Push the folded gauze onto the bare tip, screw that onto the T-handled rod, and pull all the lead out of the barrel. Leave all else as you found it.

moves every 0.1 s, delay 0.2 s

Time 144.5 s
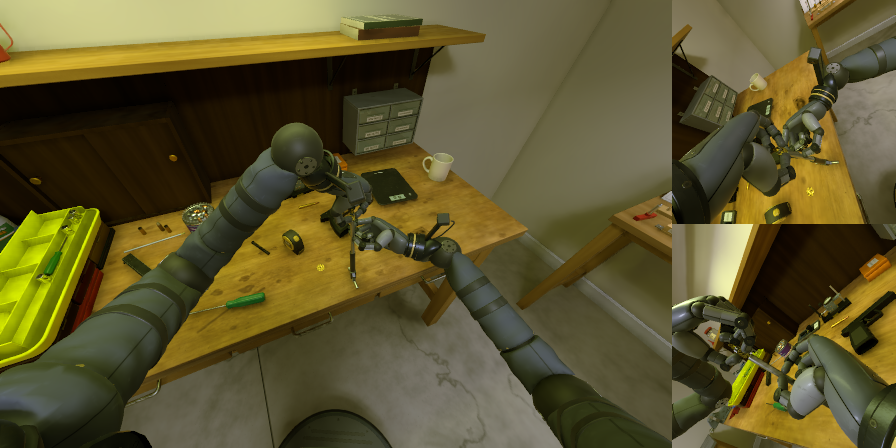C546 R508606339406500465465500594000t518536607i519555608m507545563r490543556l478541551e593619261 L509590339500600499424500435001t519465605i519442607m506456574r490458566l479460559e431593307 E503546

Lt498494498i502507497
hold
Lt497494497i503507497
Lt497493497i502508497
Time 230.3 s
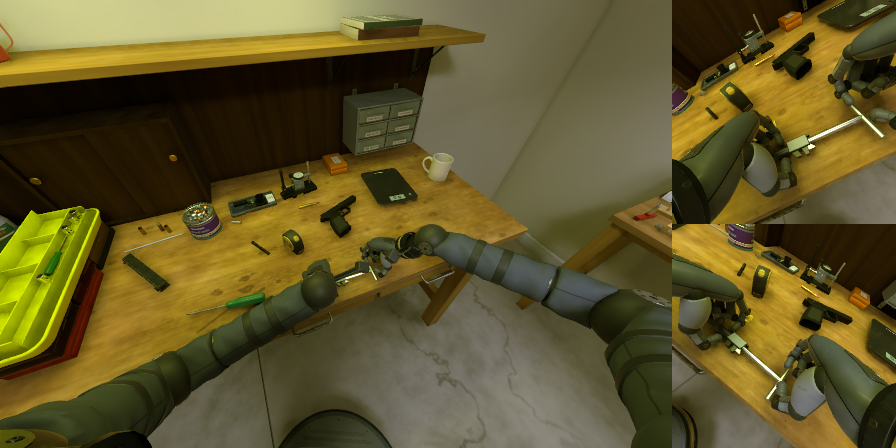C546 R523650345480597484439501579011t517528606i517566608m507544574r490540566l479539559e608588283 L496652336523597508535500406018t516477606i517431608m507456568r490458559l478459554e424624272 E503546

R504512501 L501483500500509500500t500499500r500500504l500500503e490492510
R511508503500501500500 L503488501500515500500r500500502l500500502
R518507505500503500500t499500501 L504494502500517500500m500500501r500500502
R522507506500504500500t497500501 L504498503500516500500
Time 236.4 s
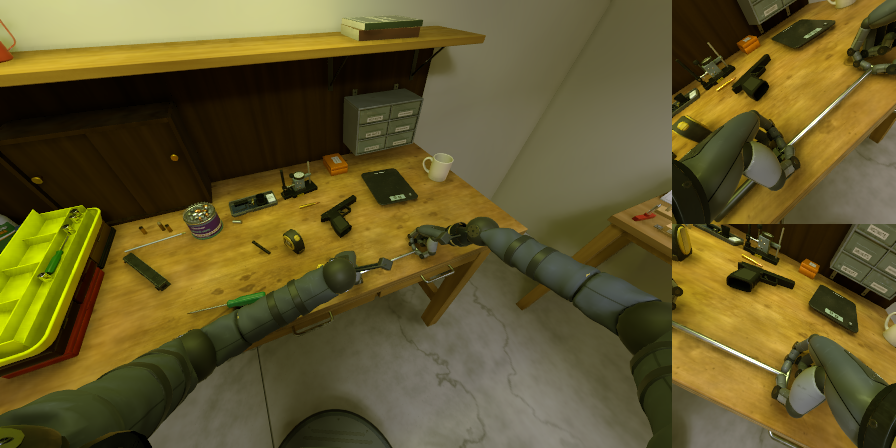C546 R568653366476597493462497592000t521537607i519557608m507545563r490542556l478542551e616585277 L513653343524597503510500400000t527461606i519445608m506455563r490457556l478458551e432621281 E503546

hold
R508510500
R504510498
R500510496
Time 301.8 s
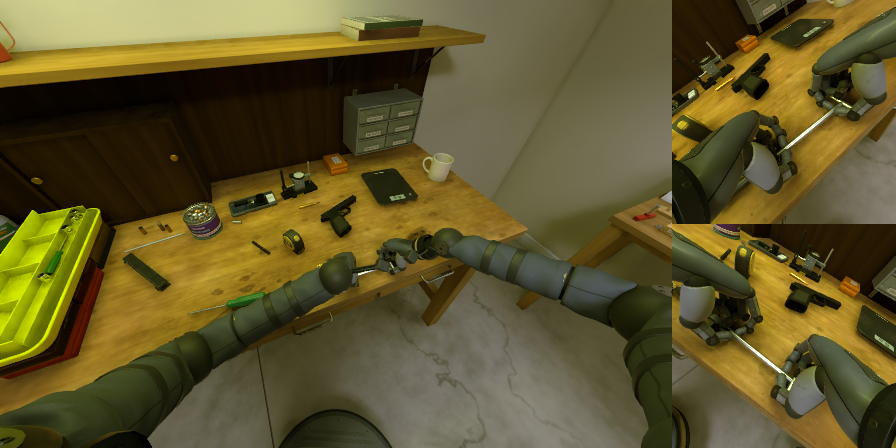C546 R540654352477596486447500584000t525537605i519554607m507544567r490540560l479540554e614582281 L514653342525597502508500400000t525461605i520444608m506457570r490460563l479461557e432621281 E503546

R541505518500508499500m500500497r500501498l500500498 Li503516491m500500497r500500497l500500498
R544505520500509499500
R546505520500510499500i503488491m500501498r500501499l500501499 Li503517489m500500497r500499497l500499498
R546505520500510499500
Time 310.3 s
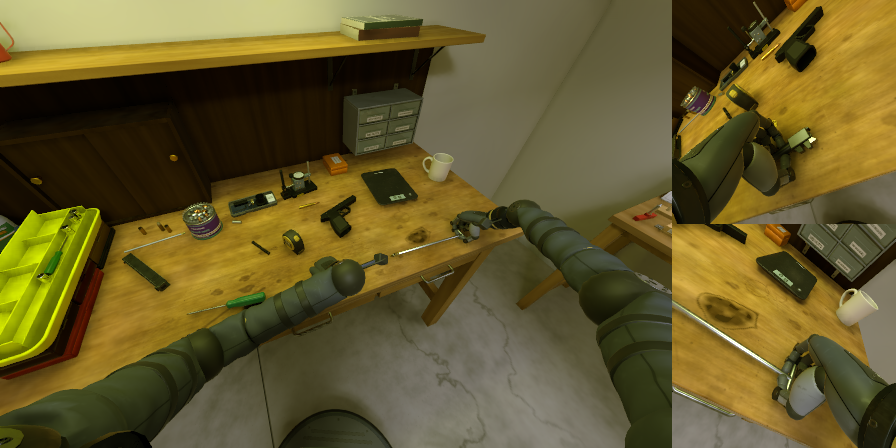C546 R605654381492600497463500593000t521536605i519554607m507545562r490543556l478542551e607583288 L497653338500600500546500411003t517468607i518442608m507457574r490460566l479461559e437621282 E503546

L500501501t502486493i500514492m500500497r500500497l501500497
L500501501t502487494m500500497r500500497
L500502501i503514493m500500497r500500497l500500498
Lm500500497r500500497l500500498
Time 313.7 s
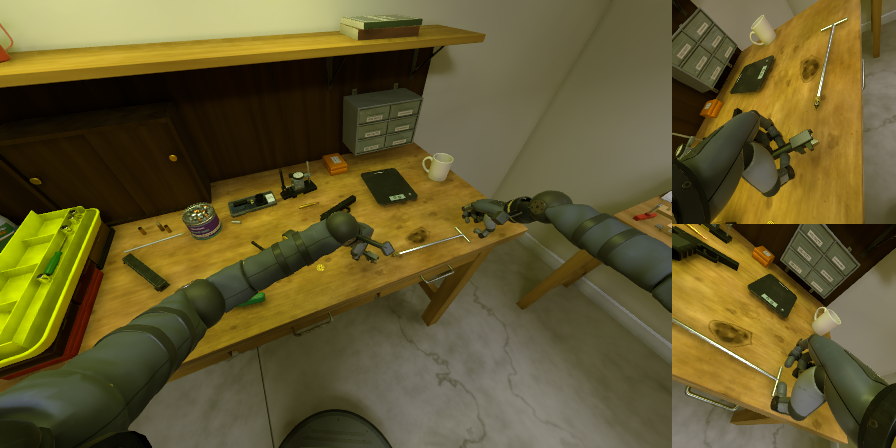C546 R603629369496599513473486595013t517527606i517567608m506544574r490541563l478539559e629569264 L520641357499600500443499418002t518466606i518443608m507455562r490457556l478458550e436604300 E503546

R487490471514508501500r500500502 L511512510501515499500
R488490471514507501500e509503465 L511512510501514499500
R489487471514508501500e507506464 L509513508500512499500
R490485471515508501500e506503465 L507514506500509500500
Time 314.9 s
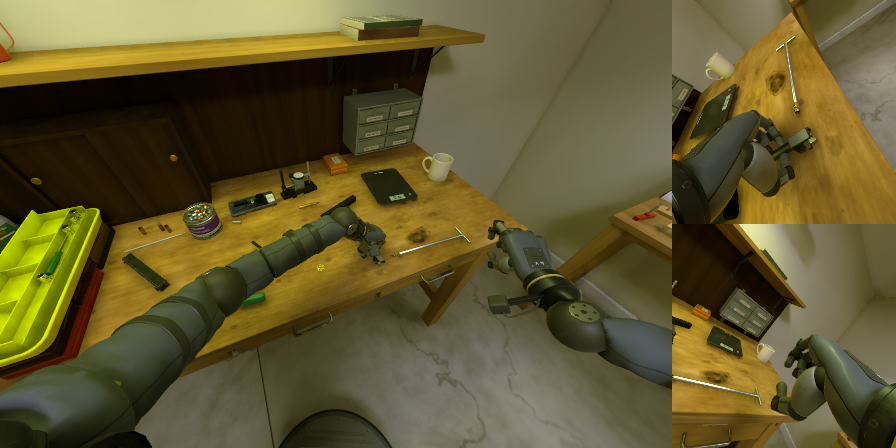C546 R588605333504572570504430572013t517527606i517567608m506544574r490541566l479539560e638557230 L529653364501600500418501443002t518466606i519443608m507455562r490457556l478458550e445601303 E503546

hold
hold
R500500500
hold
hold
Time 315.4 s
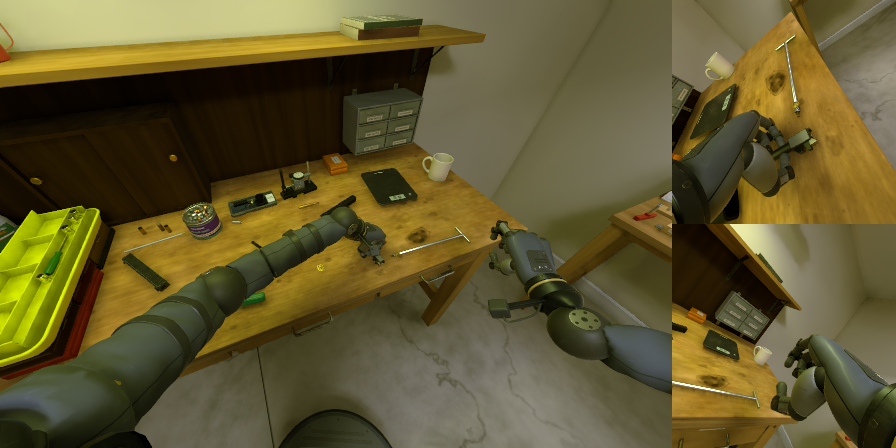C546 R588605333504571570504429571013t517527606i517567608m506544574r490541566l479539560e638557229 L529653364500600500418500443002t518466606i519443607m507455562r490457556l478458550e445601303 E503546

hold
hold
L500500500500500500500
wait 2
R500500500
L500500500
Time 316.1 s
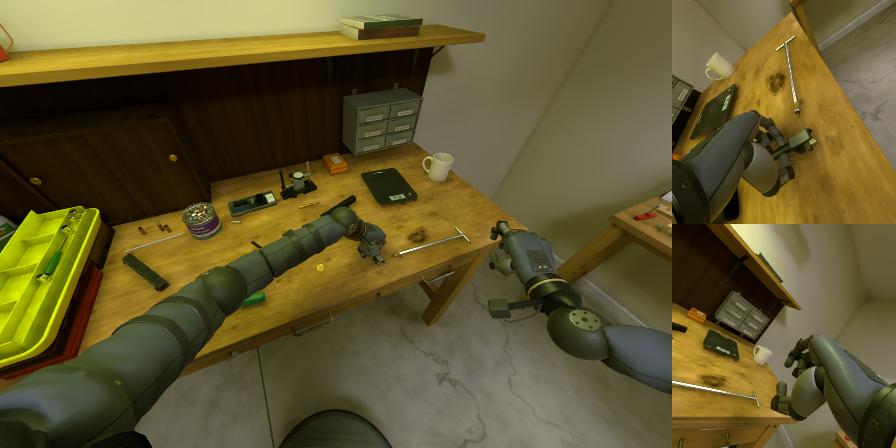C546 R588605333504571570504430571013t517527606i517567608m506544574r490541566l479539560e638557229 L529653364500600500418500443002t518466606i519443607m507455562r490457556l478458550e445601303 E503546

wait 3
Lt502489494i502512493
Lt501496498i501505498
Lt500501500i501500500
Lt499502500i500498500
Lt500504501i500498499
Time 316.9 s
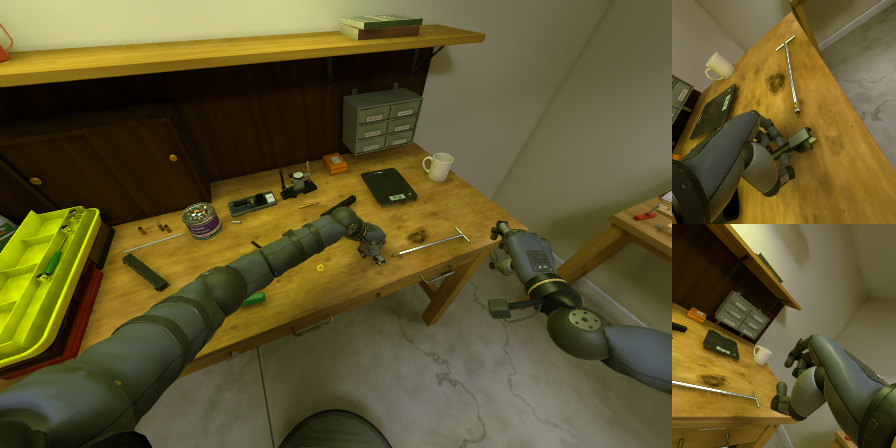C546 R588605333504571570504430571013t517527606i517567608m506544574r490541566l479539560e638557229 L529653364500600500418500443003t518466606i519442608m507455562r490457556l478458550e445601303 E503546

Lt500504501i500497500
Lt499508500i499489500m500501505r500501502l500501501
Lt499509500i498491500m500501506r500502506l501502505
Lt499508501i498494500m500500506r500502504l500502504
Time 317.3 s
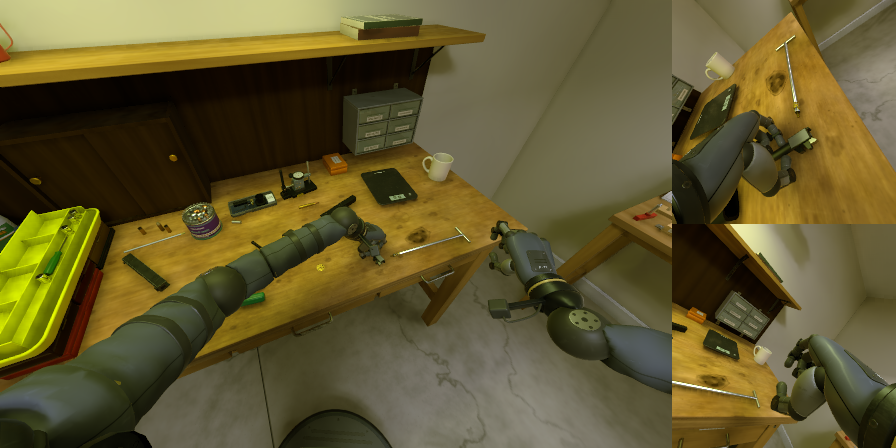C546 R588605333504571570504430571013t517527606i517567608m506544574r490541566l479539560e638557229 L529653364500600500418500443009t518471607i519439608m507455563r490457556l478458550e445601303 E503546

Lt500501500i499497500m500500506r500503504l501501506
Lt500498499i499498500m500501505r500502504
Lt500499499i500501500m500501504r500500505l501500504
Lt500497499i501504499m500500501r500499502l500500501
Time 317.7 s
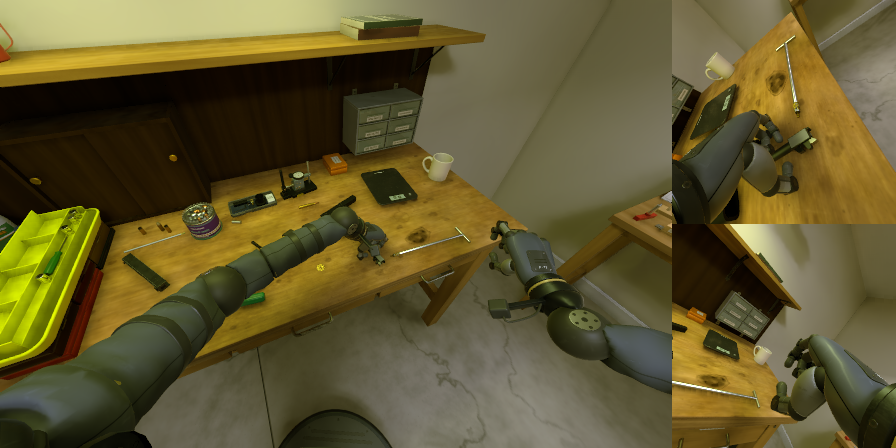C546 R588605333504571570504430571013t517527606i517567608m506544574r490541566l479539560e638557229 L529653364500600500418500443020t517478607i517430607m507456571r490460562l479461557e445601303 E503546

Lt500495499i501506499m500500497r500499498l500500498
L499499500t500499500i500499500m500500501r500500501l500500501
L498491499i499497501
L498482499t500502501
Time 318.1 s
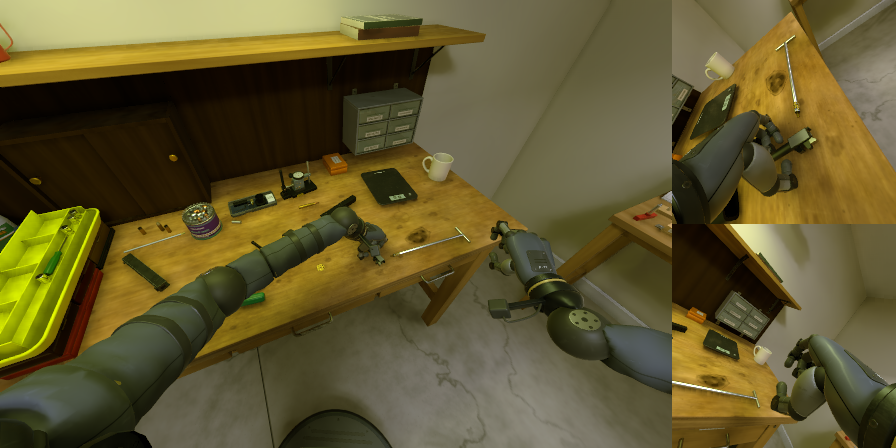C546 R588605333504571570504430571013t517527606i517567608m506544574r490541566l479539560e638557229 L529653364500600500418500443013t517474606i518435607m507456572r490460563l479460558e445601303 E503546

L494469498501499500500
L488459495502498500500
L479452493503496500500
L471449490505493499500
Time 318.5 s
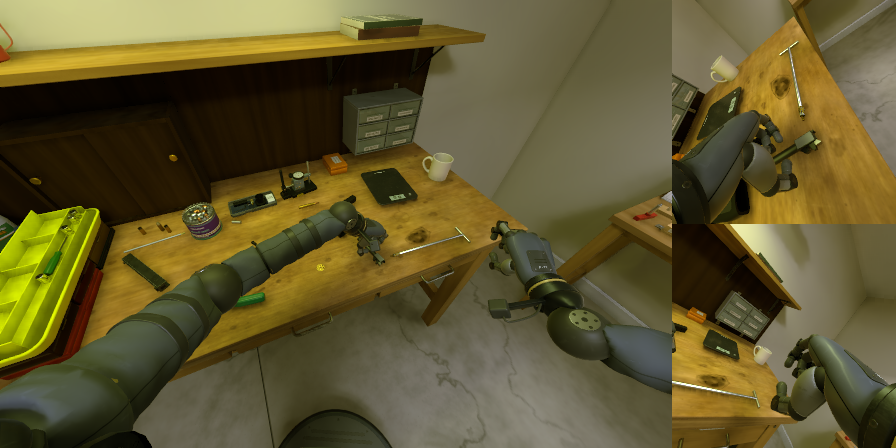C546 R588605333504571570504430571013t517527606i517567608m506544574r490541566l479539560e638557229 L527644364500600502418501443017t517475607i517431608m507457574r490460566l479461560e439599304 E503546

L462455486509489499500
L455466483513484498500
L448480480516480496500
L443490478519477493500
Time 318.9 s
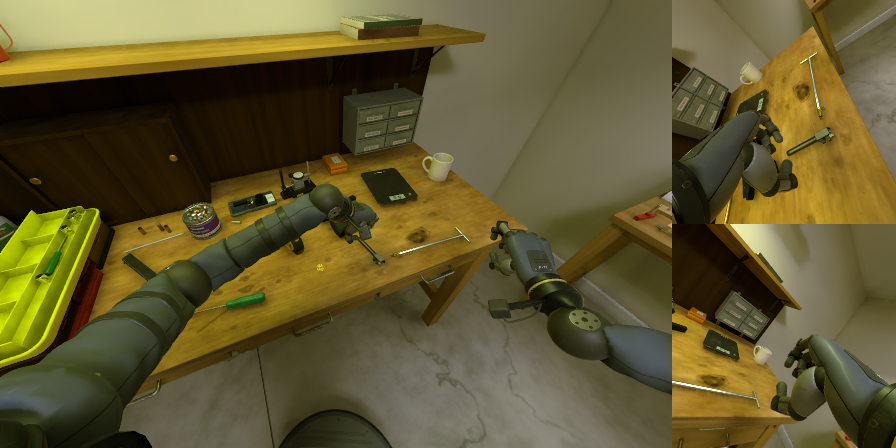C546 R588605333504571570504430571013t517527606i517567608m506544574r490541566l479539560e638557229 L516626360501599510424507435017t517476607i517431608m507457574r490460566l479461560e428598304 E503546

L440497477520477491500
L439499477520477490500e452519442
L439496477520478489500e456513439
L441491477520479487500e460507437
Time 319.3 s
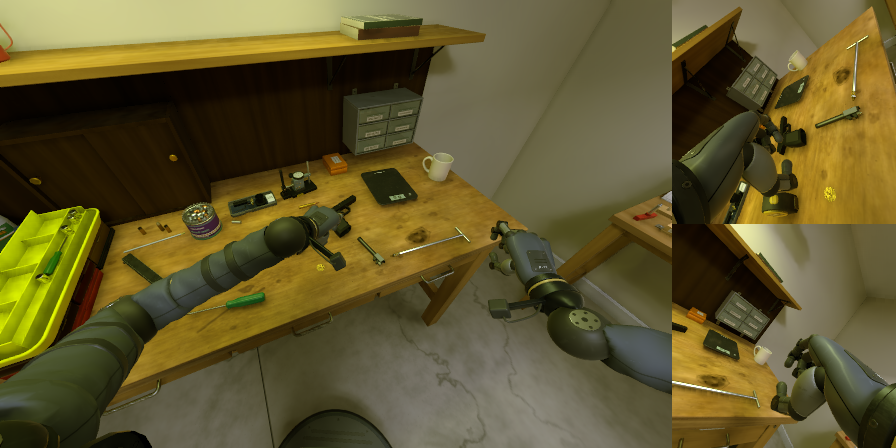C546 R588605333504571570504430571013t517527606i517567608m506544574r490541566l479539560e638557229 L489619352503592540453537420017t517476607i517431608m507457574r490460566l479461560e401607281 E503546

L444486479518482487500
L449483482515485489500
L462485486510490492500
L475490491506494495500
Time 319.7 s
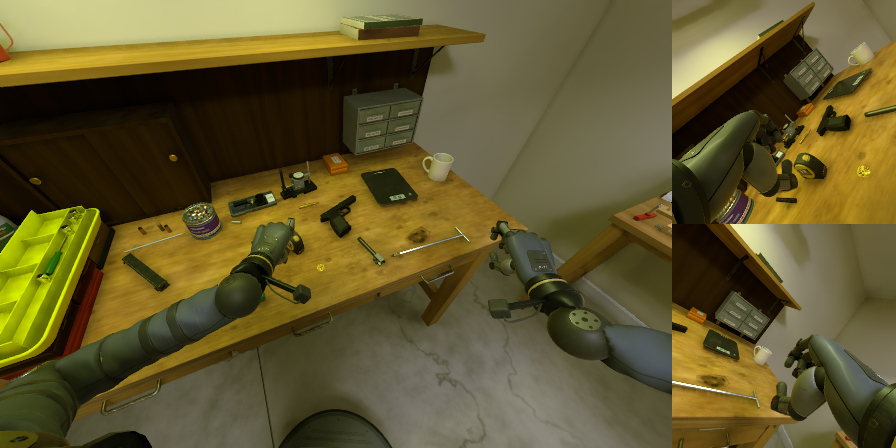C546 R588605333504571570504430571013t517527606i517567608m506544574r490541566l479539560e638557229 L465614344504577564486564424017t517476607i517431608m507457574r490460566l479461560e385607257 E503546

L487495496503497498500
hold
hold
hold
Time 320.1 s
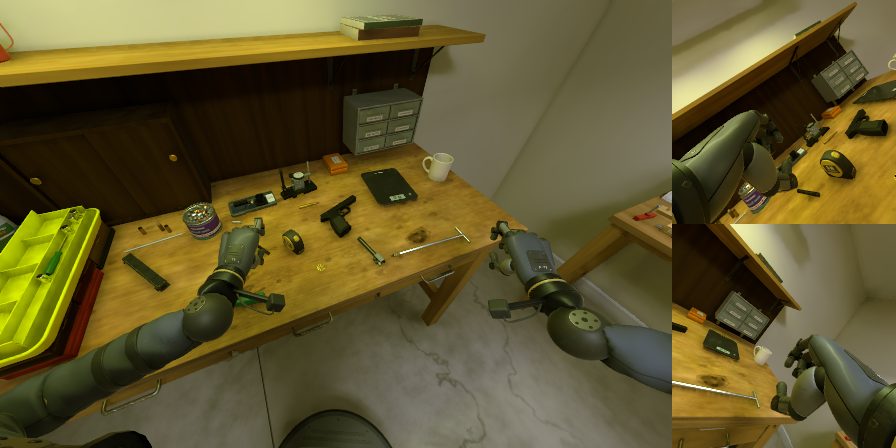C546 R588605333504571570504430571013t517527606i517567608m506544574r490541566l479539560e638557229 L455609340504571570496570429017t517476607i517431608m507457574r490460566l479461560e381604251 E503546

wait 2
L499500500
hold
L499500499
hold
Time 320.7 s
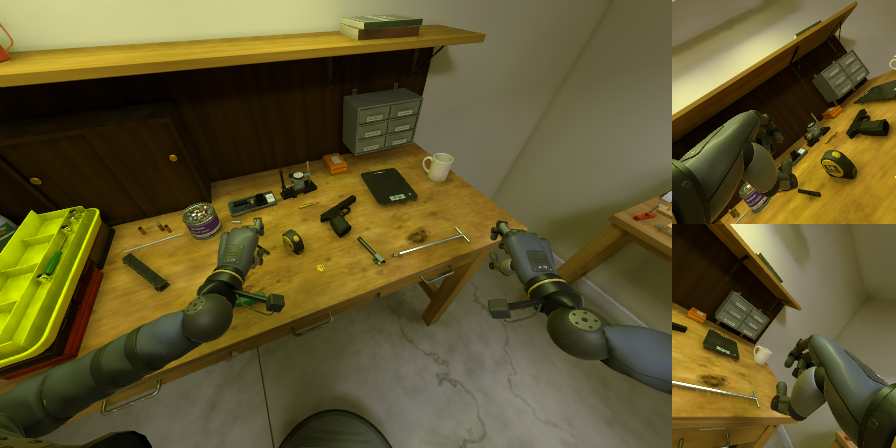C546 R588605333504571570504430571013t517527606i517567608m506544574r490541566l479539560e638557229 L455610340504571570496570429017t517476607i517431608m507457574r490460566l479461560e381604251 E503546

hold
hold
hold
hold
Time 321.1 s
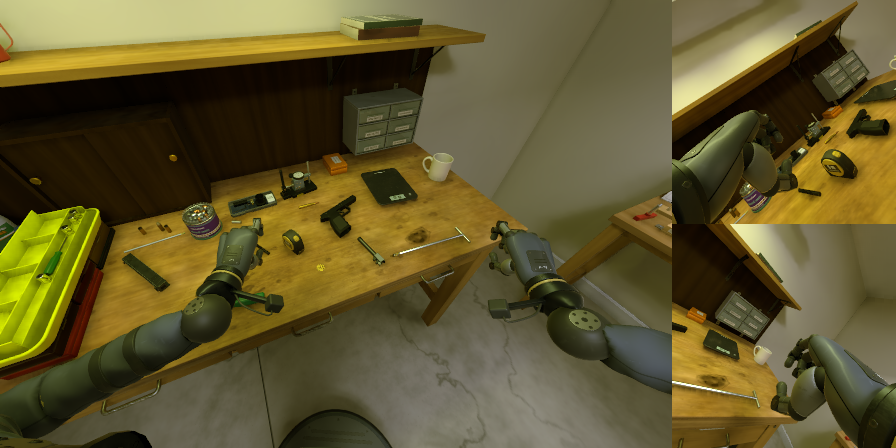C546 R588605333504571570504430571013t517527606i517567608m506544574r490541566l479539560e638557229 L455610340504571570496570429017t517476607i517431608m507457574r490460566l479461560e381604251 E503546

hold
hold
hold
hold
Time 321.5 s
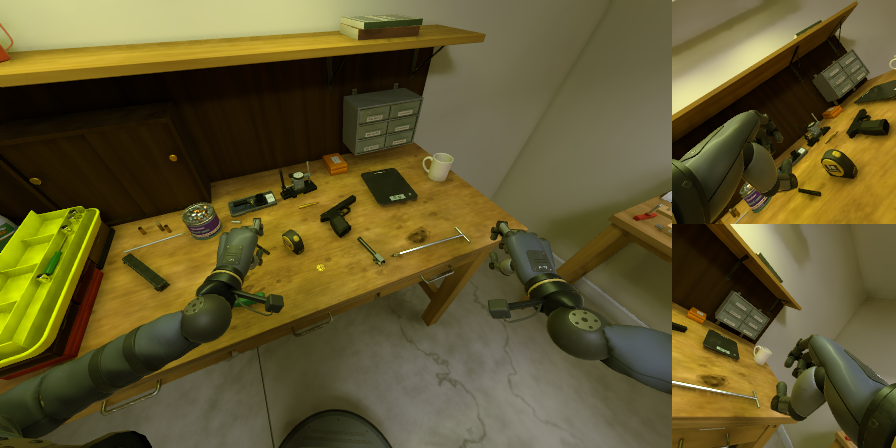C546 R588605333504571570504430571013t517527606i517567608m506544574r490541566l479539560e638557229 L455610340504571570496570429017t517476607i517431608m507457574r490460566l479461560e381604251 E503546

hold
hold
hold
hold
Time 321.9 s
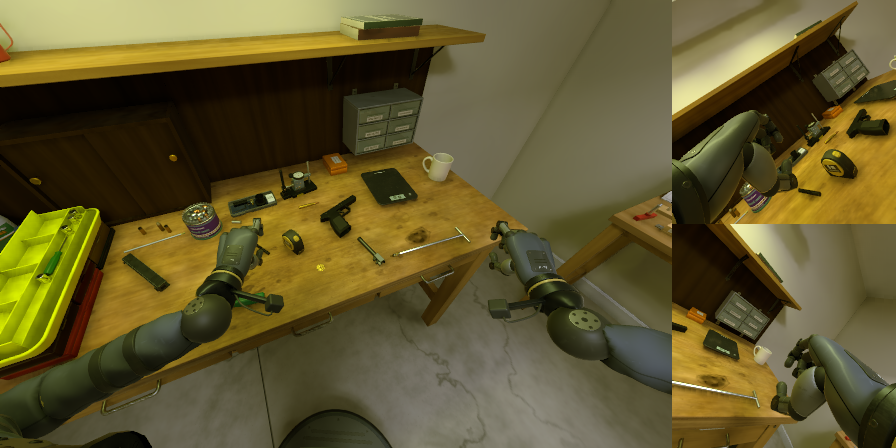C546 R588605333504571570504430571013t517527606i517567608m506544574r490541566l479539560e638557229 L455610340504571570496570429017t517476607i517431608m507457574r490460566l479461560e381604251 E503546

done
